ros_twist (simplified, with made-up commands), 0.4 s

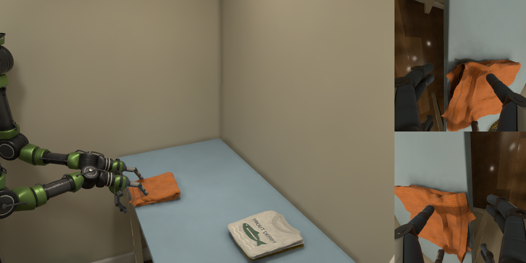R 539 -64 822, 49 -1 -87, -87 0 -49, 98, tips 0 -58 146, 12 57 147, -12 57 147. L 547 76 822, 49 1 -87, 87 0 49, 98, tips 0 58 146, 12 -57 147, -12 -57 147. Base. Camera 379 -1366 1693, 31 87 -39, 94 -35 -3

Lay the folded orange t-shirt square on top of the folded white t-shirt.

right_twist: {linear: {x: 0.000, y: 0.001, z: -0.028}, angular: {x: -0.01, y: -0.24, z: 0.01}}
right_gripper: {position: 0.099}
right_thumb: {thumb_x: 0.000, thumb_y: 0.000, thumb_z: 0.000}
right_index: {index_x: 0.000, index_y: 0.000, index_z: 0.000}
right_middle: {middle_x: 0.000, middle_y: 0.000, middle_z: 0.000}
left_twist: {linear: {x: 0.003, y: 0.001, z: -0.028}, angular: {x: -0.01, y: -0.25, z: 0.00}}
left_gripper: {position: 0.099}
left_thumb: {thumb_x: 0.000, thumb_y: 0.000, thumb_z: 0.000}
left_index: {index_x: 0.000, index_y: 0.000, index_z: 0.000}
left_middle: {middle_x: 0.000, middle_y: 0.000, middle_z: 0.000}
cmd_vel: {linear: {x: 0.000, y: 0.000}, angular: {z: 0.000}}
